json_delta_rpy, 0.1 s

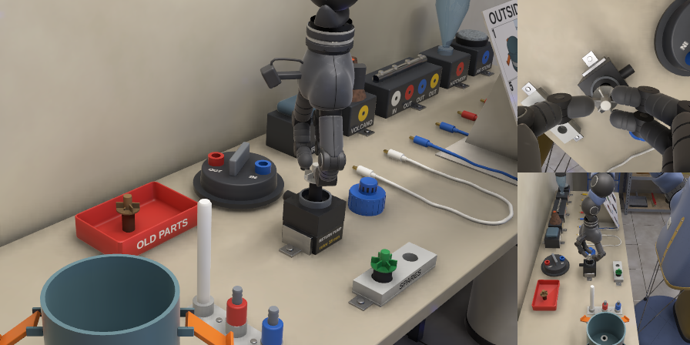R 547 117 108, 0 0 -100, 76 -65 0, 17, tips 0 -22 159, 15 18 160, -15 18 160. Camera -43 921 616, 58 -67 -46, -74 -67 4

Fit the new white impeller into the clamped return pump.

{"arm": {"position": {"x": -0.1, "y": 0.1, "z": -1.8}, "grip": 0.02}}
